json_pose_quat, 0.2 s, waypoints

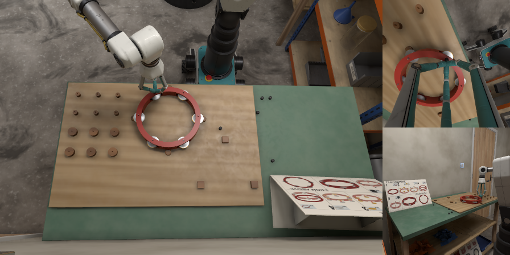R 414 -326 79, 0 0 -100, -54 84 0, 0, tips 0 -5 199, 5 3 200, -4 3 200. Base. Camera 900 -238 1020, -33 5 -94, 0 100 6
{"arm": {"position": [0.414, -0.326, 0.079], "rotation": [0.001, -0.279, 0.960, 0.002], "gripper": 0.000, "thumb": [0.000, -0.005, 0.199], "index": [0.005, 0.003, 0.200], "middle": [-0.004, 0.003, 0.200]}, "base": [0.000, 0.000, 0.000]}

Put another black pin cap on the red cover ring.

{"arm": {"position": [0.438, -0.279, 0.091], "rotation": [0.001, -0.279, 0.960, 0.001], "gripper": 0.012, "thumb": [0.000, -0.015, 0.199], "index": [0.013, 0.008, 0.199], "middle": [-0.013, 0.008, 0.199]}}
